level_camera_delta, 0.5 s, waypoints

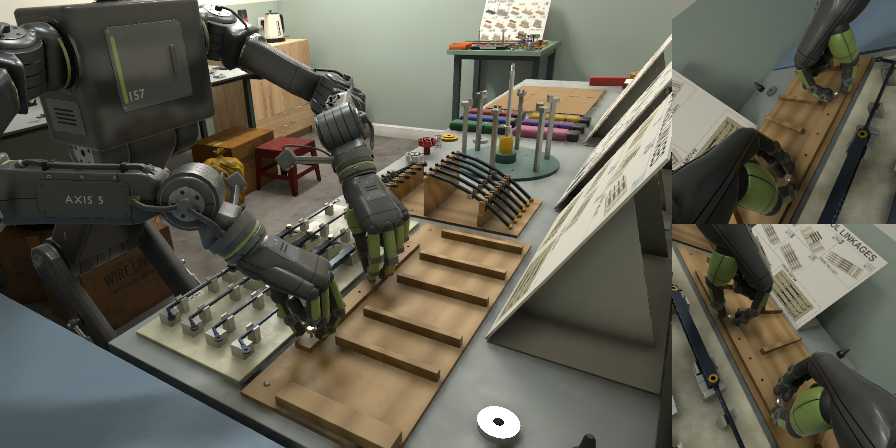R -57 394 534, 5 100 0, 100 -5 -7, 13, tips 15 33 125, 24 61 126, 7 61 126, -10 40 66, -22 39 59. L 32 393 670, 2 100 -5, -44 5 90, 13, tips 15 -33 124, 24 -61 126, 6 -61 126, -10 -40 66, -21 -39 60. Base. Camera 420, -2 43 90, 100 6 0

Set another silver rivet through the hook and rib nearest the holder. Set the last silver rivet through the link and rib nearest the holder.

R500500500500500500487t501512498i499491499m499492499r500501498l501500499 L500500500500500500487t500493499i499508499m500505499r500500500l500500500 B500500500
